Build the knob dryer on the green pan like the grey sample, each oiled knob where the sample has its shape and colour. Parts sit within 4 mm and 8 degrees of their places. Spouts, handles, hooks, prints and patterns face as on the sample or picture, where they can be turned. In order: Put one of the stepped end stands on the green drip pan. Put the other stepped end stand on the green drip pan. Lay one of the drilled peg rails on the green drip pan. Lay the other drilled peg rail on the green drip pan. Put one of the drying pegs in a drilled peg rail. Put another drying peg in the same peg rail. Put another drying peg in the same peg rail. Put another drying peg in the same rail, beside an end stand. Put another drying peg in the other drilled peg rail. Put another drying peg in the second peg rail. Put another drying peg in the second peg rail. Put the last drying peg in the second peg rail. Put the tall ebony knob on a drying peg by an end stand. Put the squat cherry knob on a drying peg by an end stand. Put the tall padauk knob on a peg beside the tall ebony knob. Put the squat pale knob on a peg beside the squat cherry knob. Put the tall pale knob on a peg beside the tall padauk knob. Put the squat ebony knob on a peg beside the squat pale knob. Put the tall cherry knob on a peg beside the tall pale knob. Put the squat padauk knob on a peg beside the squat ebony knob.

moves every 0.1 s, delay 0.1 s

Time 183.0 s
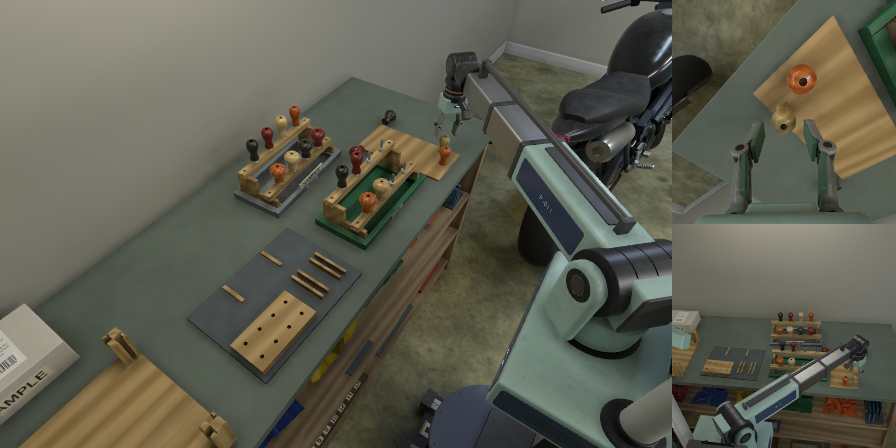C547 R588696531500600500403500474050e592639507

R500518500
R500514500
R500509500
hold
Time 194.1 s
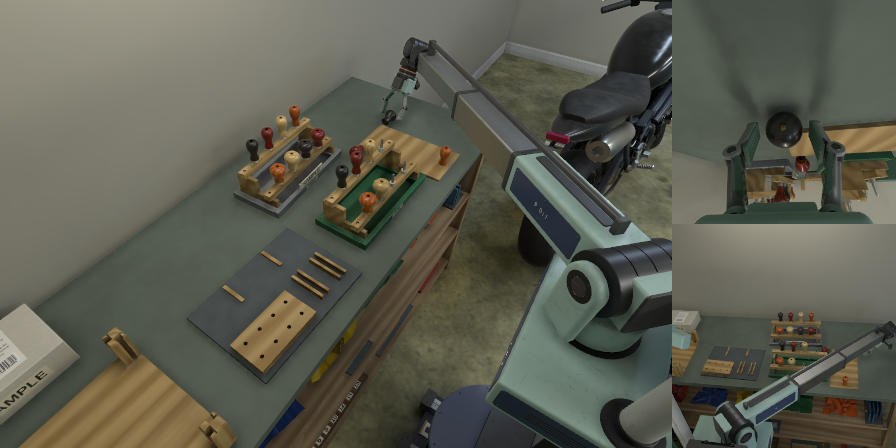C547 R549710581466587463574500432063e573659578

R500501500500500500460
R500500500500500500460
R500500500500500500460
R500500500500500500460
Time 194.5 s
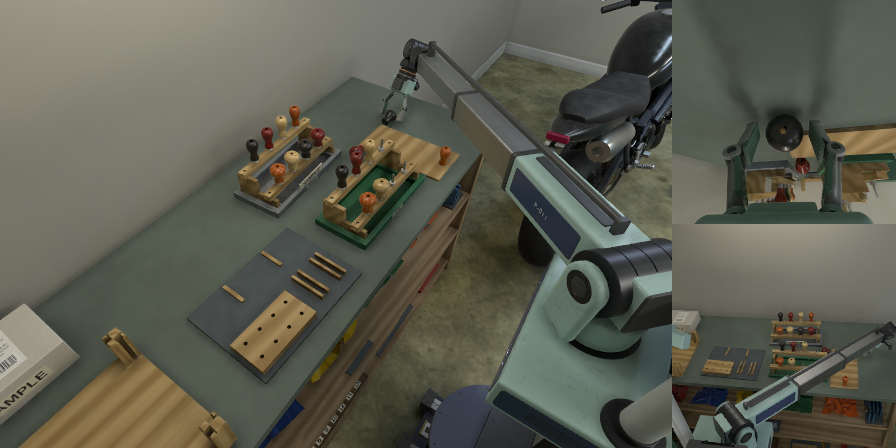C547 R549711582466587463574500432062e573659578

R500500500500500500460
R500500500500500500490
R500500500500500500490
R500500500500500500490
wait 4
R500489500502500499500
R500476499504499497500
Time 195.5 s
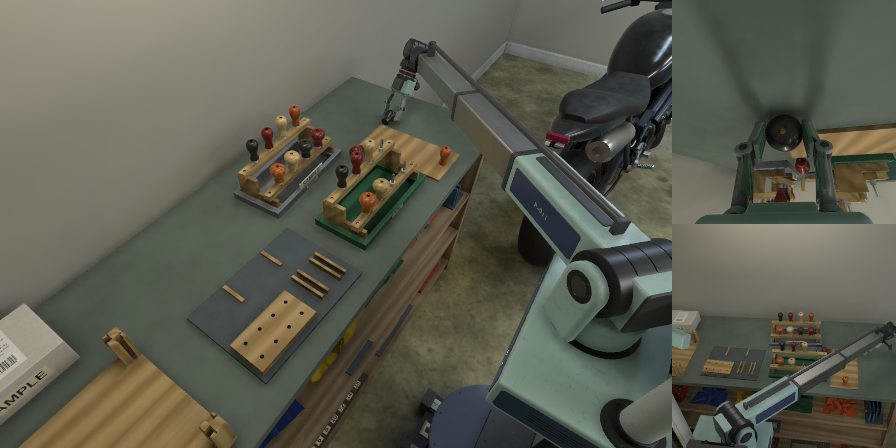C547 R549711582466587463574500432045e573659578

R500459494509498494500
R499447487512497492500
R499442476515496490500
R498442466516496490500
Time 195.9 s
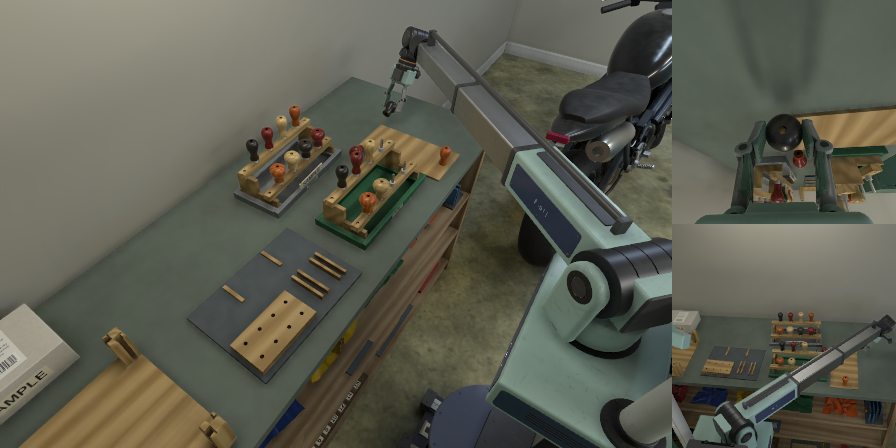C547 R549698580472592471575502434045e570648573

R496449454517496489500
R495457445517495489500
R494467438518495489500
R494475433517495489500
